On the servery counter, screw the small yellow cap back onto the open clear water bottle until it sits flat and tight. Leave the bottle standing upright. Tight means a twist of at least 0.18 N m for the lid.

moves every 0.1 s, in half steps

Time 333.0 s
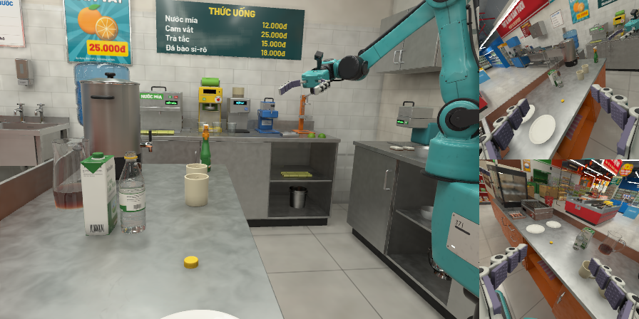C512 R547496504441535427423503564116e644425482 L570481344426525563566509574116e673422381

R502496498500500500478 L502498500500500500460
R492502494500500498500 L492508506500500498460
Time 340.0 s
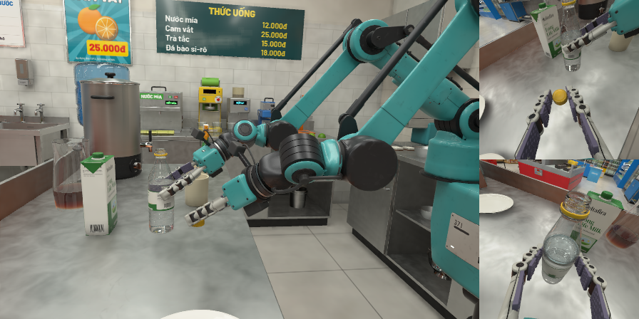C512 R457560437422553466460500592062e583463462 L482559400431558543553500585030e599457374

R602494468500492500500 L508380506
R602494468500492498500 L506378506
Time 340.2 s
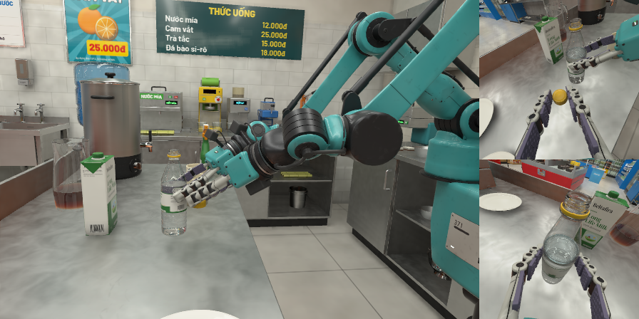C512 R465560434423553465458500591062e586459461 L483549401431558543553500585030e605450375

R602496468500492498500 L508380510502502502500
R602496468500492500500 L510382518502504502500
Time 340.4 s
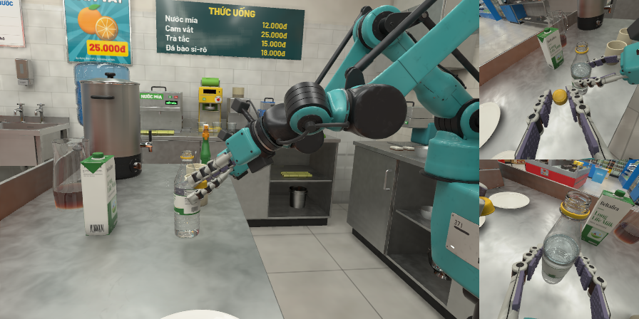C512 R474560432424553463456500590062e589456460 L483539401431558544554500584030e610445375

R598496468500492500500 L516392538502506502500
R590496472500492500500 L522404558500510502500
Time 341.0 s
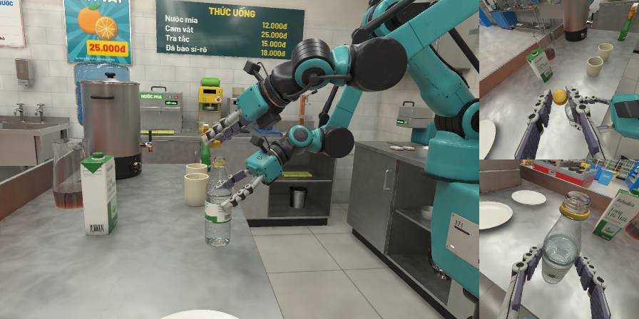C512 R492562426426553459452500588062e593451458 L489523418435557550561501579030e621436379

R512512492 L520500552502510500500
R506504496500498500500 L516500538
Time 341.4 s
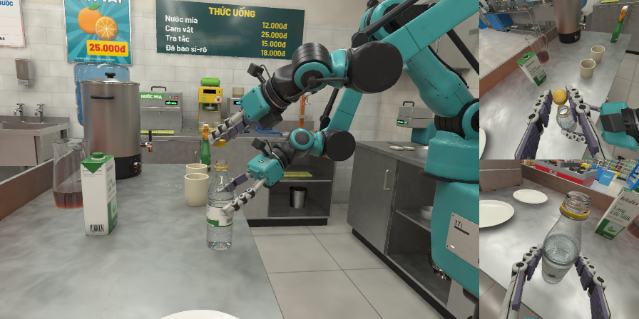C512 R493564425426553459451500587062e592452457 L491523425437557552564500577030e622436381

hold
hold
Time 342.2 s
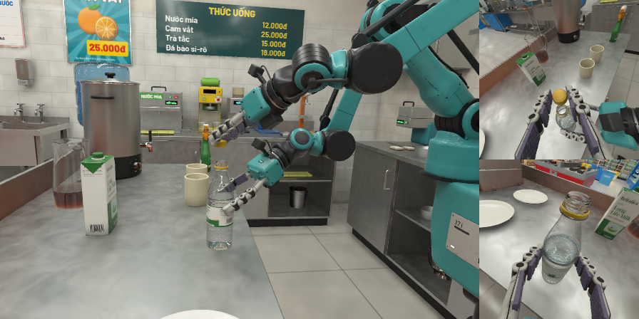C512 R493564425426553459451500587062e592452457 L492524425437557553564500577030e622436382

L512530482
L512536484
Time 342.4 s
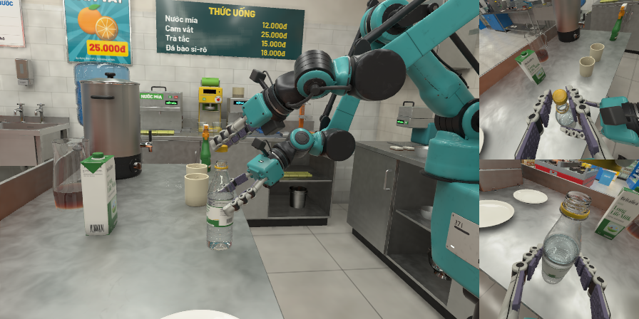C512 R493564425426553459451500587062e592452457 L493527423437557553564500576030e621437381

L508534490
L504530494
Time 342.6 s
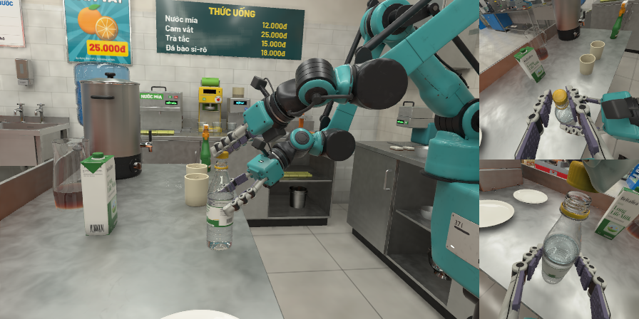C512 R493564425426553459451500587062e592452457 L493531422437557553564500576030e619438381

L504522498
L502516498
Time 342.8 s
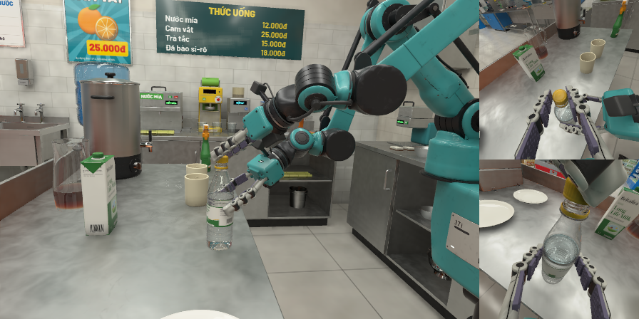C512 R493564425426553459451500587062e592452457 L493533422437557553564500576030e618439381

L504508500
L502502500
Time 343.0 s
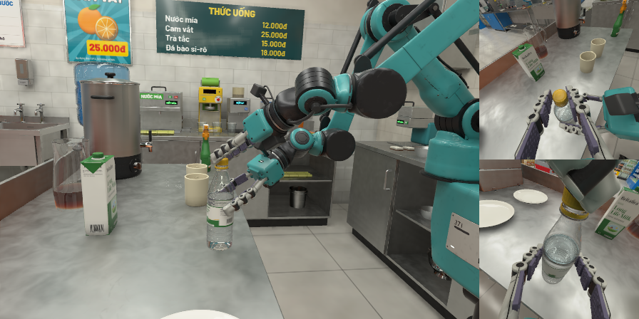C512 R493564425426553459451500587062e592452457 L493534422437557553564500577030e617439381

hold
hold
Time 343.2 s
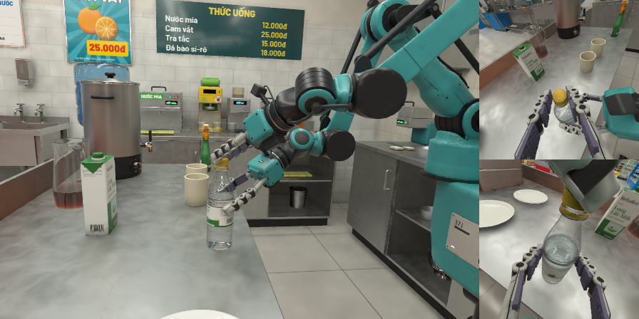C512 R493564425426553459451500587062e592452457 L493534422437557553564500577030e617439381

L502498500500500500518
hold
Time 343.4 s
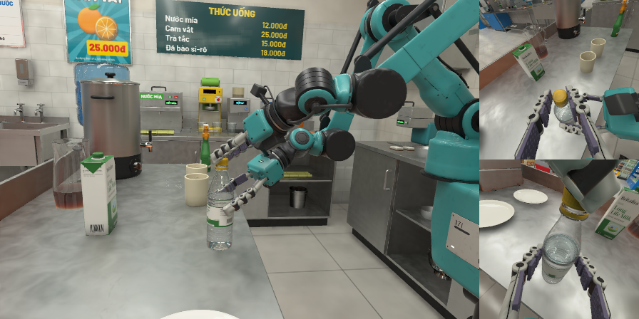C512 R493564425426553459451500587062e592452457 L493534422437557553564500577030e617440381

hold
hold
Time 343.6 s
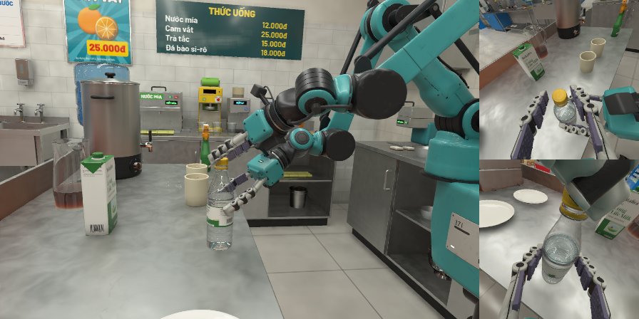C512 R493564425426553459451500587062e592452457 L493534422437557553564500577048e617440381

hold
hold
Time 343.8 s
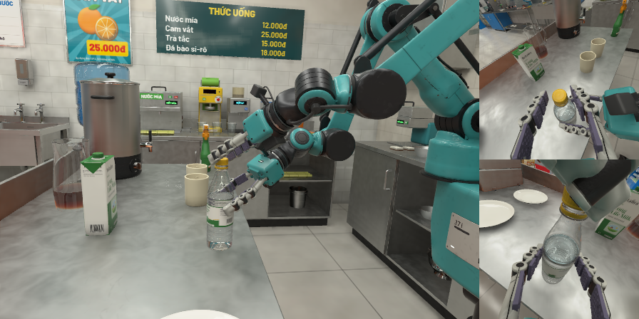C512 R493564425426553459451500587062e592452457 L493534422437557553564500577048e617440381

L502496500498500498500
L502496500490500488500
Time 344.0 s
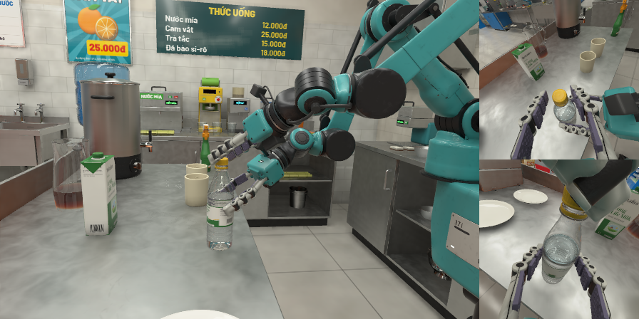C512 R493564425426553459451500587062e592452457 L493534422438558552564500577048e617440381

L500496502480500478500
L500494502474500470500
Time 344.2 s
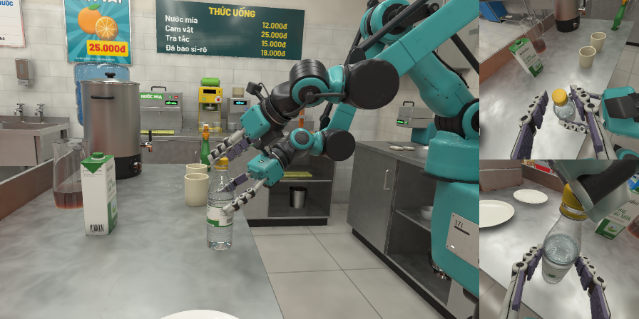C512 R493564425426553459451500587062e592452457 L493534423442565549565500576048e618439382

L498494502470500466500
L500494502470498464500
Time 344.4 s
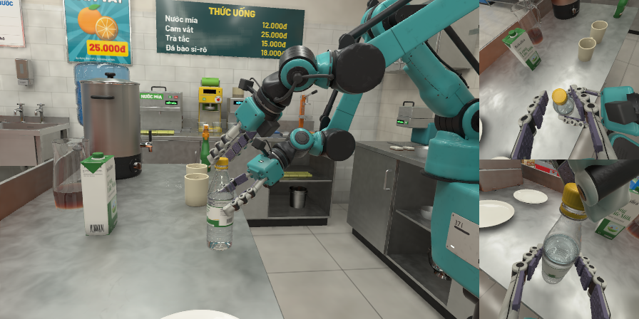C512 R493564425426553459451500587062e592452457 L492534423450575543565500576048e618439383

L500496502470498464500
L500496502470498466500
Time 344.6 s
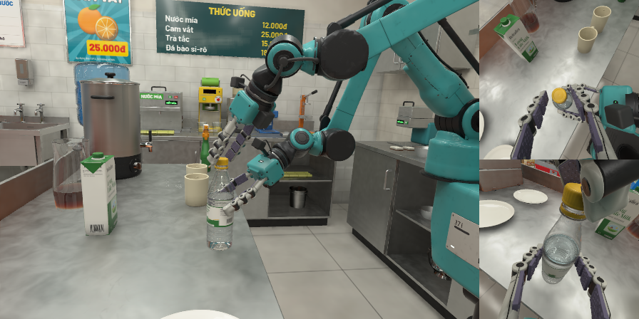C512 R493564425426553459451500587062e592452457 L492534423458584535564500577048e616440385

L498496502470500466500
L498496500472500466500
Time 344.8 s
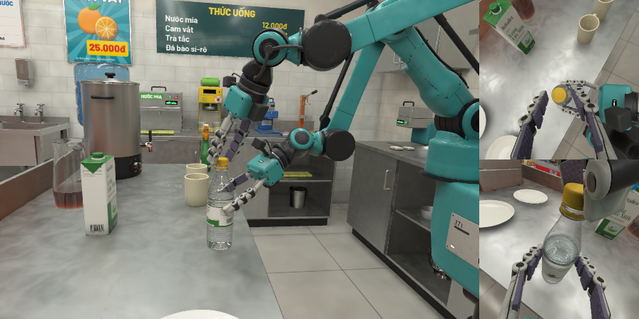C512 R493564425426553459451500587062e592452457 L492534423467590527564500577048e613443387

L500496502472500466500
L500498500472500466500
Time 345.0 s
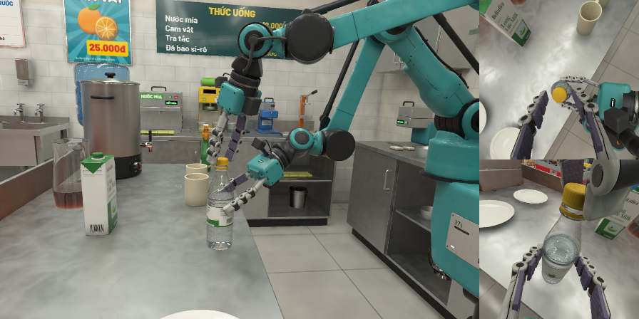C512 R493564425426553459451500587062e592452457 L492534423477595520564500577048e609447389

L500498502470500466500
L500498502470500466500
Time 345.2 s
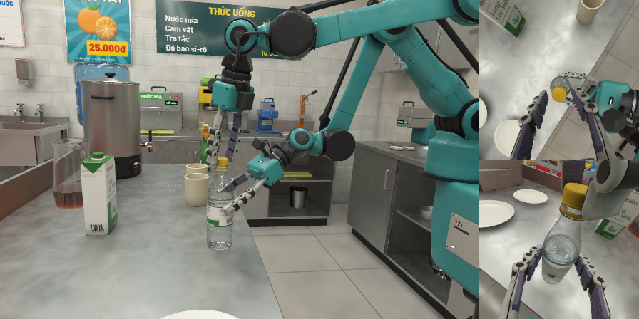C512 R493564425426553459451500587062e592452457 L491534424487599511564500577048e604453391

L500498500472500468500
L502498500480500478500
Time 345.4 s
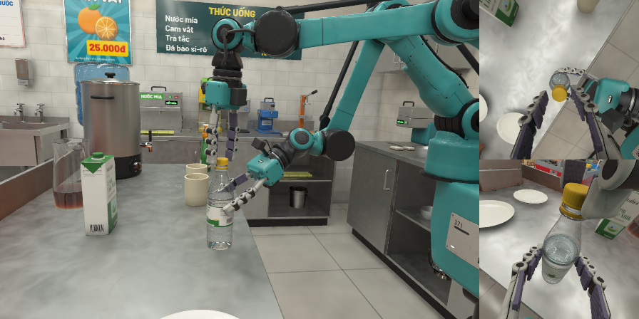C512 R493564425426553458451500587062e592452457 L491534424497600503564500577048e599461394

hold
hold
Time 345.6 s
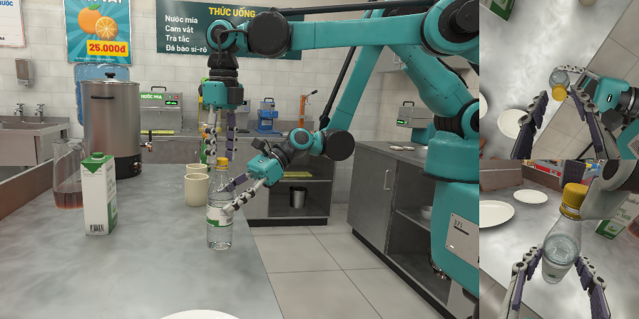C512 R493564425426553458451500587062e592452457 L491534424500600500564500577048e596466396

hold
L504496498
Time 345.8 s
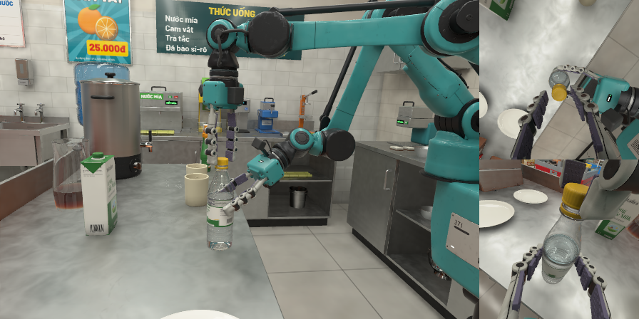C512 R493564425426553459451500587062e592452457 L491534424500600500564501577048e596466396

hold
hold
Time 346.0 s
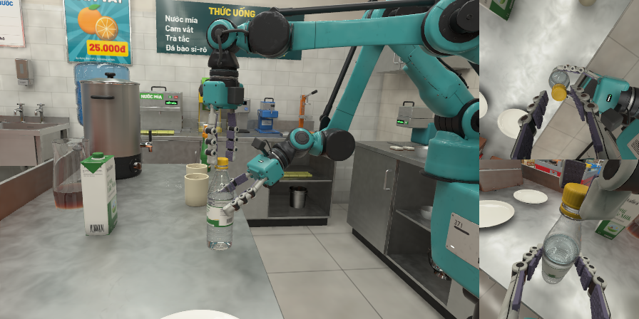C512 R493564425426553458451500587062e592452457 L491534424499600500564501577048e596466396

L502496498500500500460
L502496498500500500460
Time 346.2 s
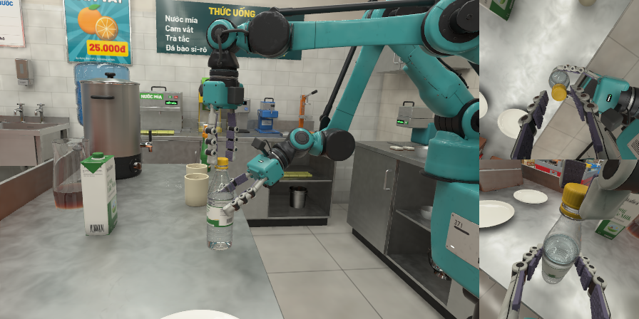C512 R493564425426553458451500587062e592452457 L491534424499600500564501577042e596466396

L504496498500500500460
L504498498500500500468
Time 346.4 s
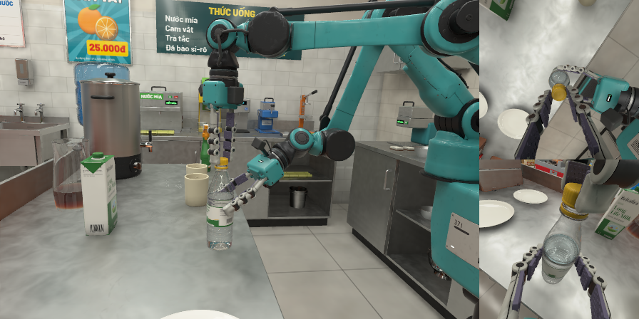C512 R493564425426553459451500587062e592452457 L491534424500600500564500577030e596466396

hold
hold
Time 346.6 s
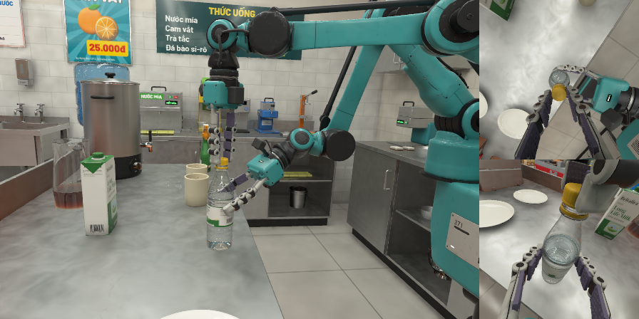C512 R493564425426553459451500587062e592452457 L491534424499600500564501577030e596466396

L502498498500512500500
L502498498500536500500
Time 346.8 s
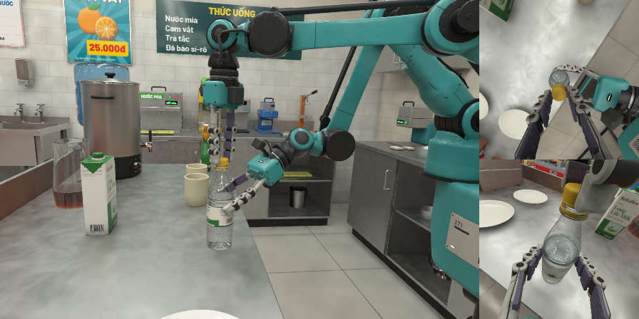C512 R493564425426553459451500587062e592452457 L491534424499600500567501574030e596466396

L502498498500568500500
L504498498500600500500
